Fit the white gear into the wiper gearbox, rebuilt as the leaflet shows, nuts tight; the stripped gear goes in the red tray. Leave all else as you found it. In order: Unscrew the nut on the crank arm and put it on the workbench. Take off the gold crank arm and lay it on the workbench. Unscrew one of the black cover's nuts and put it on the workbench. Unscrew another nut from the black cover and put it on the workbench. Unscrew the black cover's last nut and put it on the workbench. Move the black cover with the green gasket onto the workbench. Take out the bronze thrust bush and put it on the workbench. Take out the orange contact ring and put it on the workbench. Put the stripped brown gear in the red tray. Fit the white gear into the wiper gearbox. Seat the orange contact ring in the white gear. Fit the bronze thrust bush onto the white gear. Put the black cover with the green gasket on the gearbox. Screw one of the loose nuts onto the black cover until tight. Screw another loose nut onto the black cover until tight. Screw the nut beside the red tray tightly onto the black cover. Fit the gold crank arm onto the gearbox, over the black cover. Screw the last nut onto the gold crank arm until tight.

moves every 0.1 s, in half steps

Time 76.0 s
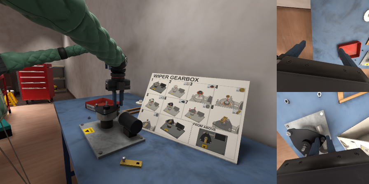C512 R477555406500600500585500553022e443465288 L433518541500600500546500411110e313485576

hold
R498496499
hold
hold
R498496499500500500495
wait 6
R498496499500456500500
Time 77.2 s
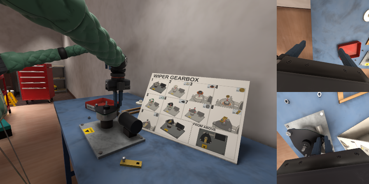C512 R477555406500600500585500553012e443465288 L433518541500600500546500411110e313485576

R498496499500410500500e513520511
R498496499500394500500
R497496501500392500500
R497496501500394500500e512520508
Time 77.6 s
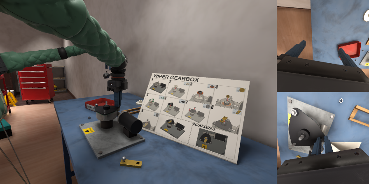C512 R477555406500600500538500593012e444469287 L433518541500600500546500411110e313485576

R497496501500394500500
R497496501500392500500e510516508
R497496501502394501500
R497496501502392501500
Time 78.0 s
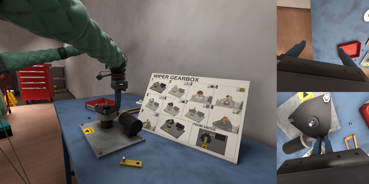C512 R477555406500600499460501591012e445472286 L433518541500600500546500411110e313485576

R497496501502394501500e510518508
R497496501502394501500
R497496501500394500500e509514510
R497496501500394500500
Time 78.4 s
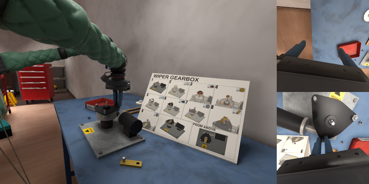C512 R477555406500600500406500533012e446475285 L433518541500600500546500411110e313485576

R497496501502394501500
R497496501502392501500e509516510
R497496501500394500500
R497496501500394500500
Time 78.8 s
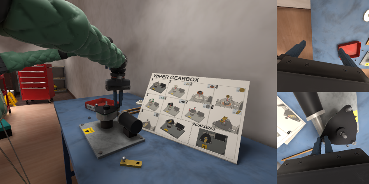C512 R477555406500600500415500447012e446479284 L433518541500600500546500411110e313485576

R497496501500392500500e509516510
R496496501500392500500
R496496501500394500500e509512512
R496496501500396500500
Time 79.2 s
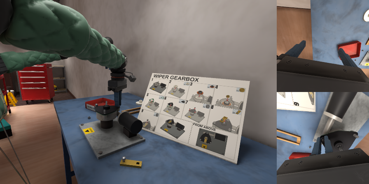C512 R477555406501600500480500402012e447481284 L433518541500600500546500411110e313485576

R496496501499394502500e509514512
R496496501499394502500
R496496501500392500500e509512512
R496496501500396500500
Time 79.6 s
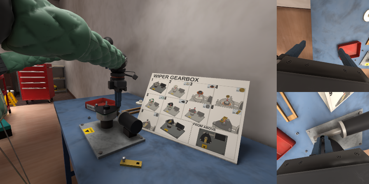C512 R477555406501600500557500418012e447484283 L433518541500600500546500411110e313485576

R496496501500400500510
R496496501499438502500e508508513
R496496501499478502500
hold
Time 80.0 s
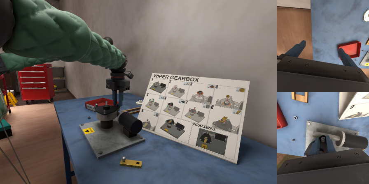C512 R477554406500600500588500452022e447485283 L433518541500600500546500411110e313485576

R498498499500508500500
R499498497501546498500
R499498497501586498500e504494512
R498496499500604500500
